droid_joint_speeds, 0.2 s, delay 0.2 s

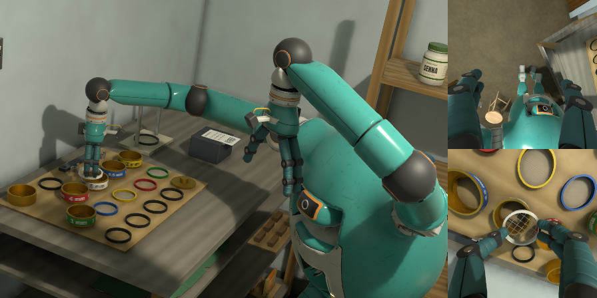R joints 43 87 -11 73 85 -96 -68, 458 -602 878, 0 -1 -100, 45 89 -1, 47, tips 0 -32 146, 12 32 147, -12 32 146. L joints 140 60 -67 90 -57 115 -18, 423 120 1205, 0 0 -100, 0 -100 0, 126, tips 0 75 145, 12 -74 147, -12 -74 147. Torso joints 411. Base. Camera 1266 1095 1774, -55 -74 -39, -83 54 15

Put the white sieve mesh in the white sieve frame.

[-0.13, 0.04, 0.06, 0.03, 0.05, 0.06, -0.01, 0.74, 0.000, 0.000, 0.000, 0.000, 0.000, 0.000, 0.000, 0.000, 0.000, 0.00, 0.00, 0.00, 0.01, 0.00, 0.00, 0.00, 0.00, 0.000, 0.000, 0.000, 0.000, 0.000, 0.000, 0.000, 0.000, 0.000, 0.000, 0.000, 0.000, 0.00]
